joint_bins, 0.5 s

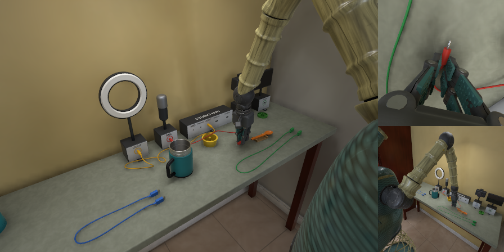R joints 142 16 -17 119 -23 -20 -90, 596 -471 36, 0 -12 -99, 100 -2 0, 11. Torso joints 641. Base. Camera 162 316 624, 61 -61 -51, -72 -69 -4

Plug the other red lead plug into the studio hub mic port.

137 108 125 118 178 97 178 0 128 128 128 128
